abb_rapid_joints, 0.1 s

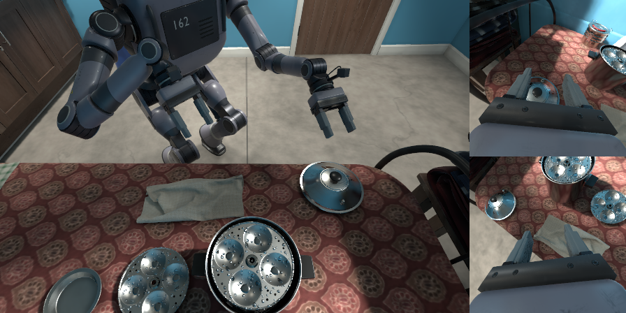R joints 48 48 -36 132 -137 101 54, 461 -243 789, 66 0 -75, -1 -100 -1, 63. L joints 49 -2 -19 64 22 -48 173, 717 68 738, 81 -39 -44, -43 -90 1, 63. Torso joints 142. Camera 873 -477 1211, -48 42 -77, 69 73 -3
T_ROB_R: MoveAbsJ [48.3,48.0,-36.0,131.9,-136.9,101.2,54.4], vmax, fine, tool0;
T_ROB_R: g_MoveTo 63.1;
T_ROB_L: MoveAbsJ [49.2,-1.6,-19.4,64.1,22.2,-47.6,172.6], vmax, fine, tool0;
T_ROB_L: g_MoveTo 62.8;
Set_torso [142.1];

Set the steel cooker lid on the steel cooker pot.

T_ROB_R: MoveAbsJ [51.8,47.0,-38.2,130.9,-135.9,100.8,54.2], vmax, fine, tool0;
T_ROB_L: MoveAbsJ [51.0,-5.5,-14.8,59.0,15.9,-44.7,172.5], vmax, fine, tool0;
Set_torso [141.3];
